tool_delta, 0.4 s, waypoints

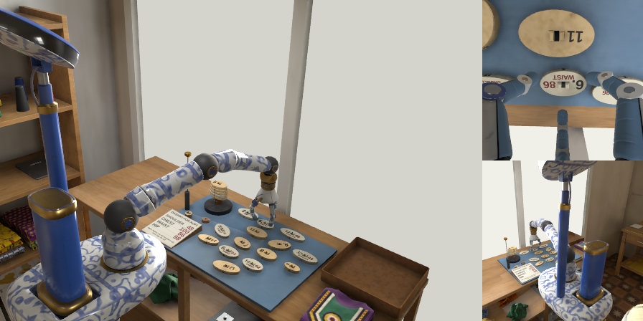R 154 1054 1663, 1 100 1, -38 0 93, 76, tips 0 -46 146, 39 23 146, -40 23 147. Base. Camera 1960, 2 43 90, 100 -4 0

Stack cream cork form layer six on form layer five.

R502500529501501501496t500503500i499500500m501499500 B500500500
